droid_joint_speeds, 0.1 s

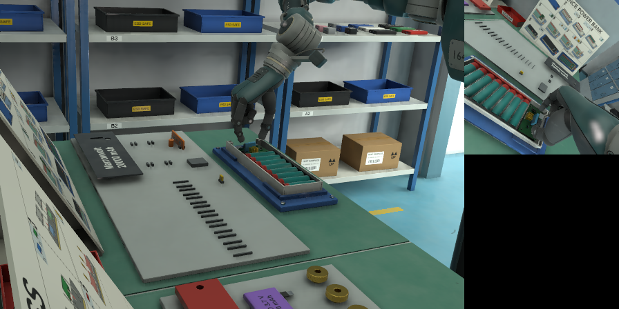R joints 94 68 -114 130 42 -60 77, 460 -191 59, -2 2 -100, 100 2 -2, 20, tips 15 23 124, 15 71 126, 7 44 74, -10 40 66, -21 39 60. Torso joints 667. Base. Camera 987 770 419, -42 -84 -35, -90 42 7

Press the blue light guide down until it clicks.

[-0.14, -0.04, -0.02, -0.04, -0.17, 0.06, 0.10, 0.80, 0.000, 0.000, 0.000, 0.000, 0.000, 0.000, 0.000, 0.000, 0.000, 0.000, 0.000, 0.000, 0.000, 0.000, 0.000, 0.000, 0.000, 0.000, 0.00]
